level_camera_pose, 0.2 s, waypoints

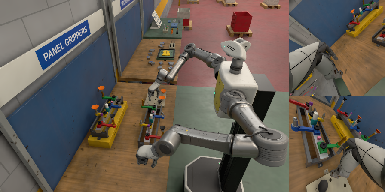R 35 1004 1358, 0 100 0, -86 0 -51, 43, tips 12 10 134, 16 92 135, 7 47 80, -11 44 71. L -26 800 557, 0 100 0, 92 0 -38, 26, tips 14 -21 134, 16 -80 136, 7 -47 80, -11 -44 71. Base. Camera 1134, -3 58 81, 100 5 0
R509751589500600500414500449043t500500500i500500500m500500500r500500500 L494700389500600500592500462026t500500500i500500500m500500500r500500500 B500500500

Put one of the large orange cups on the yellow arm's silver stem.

R517755601500600500410500456043r500500499 Li499500500
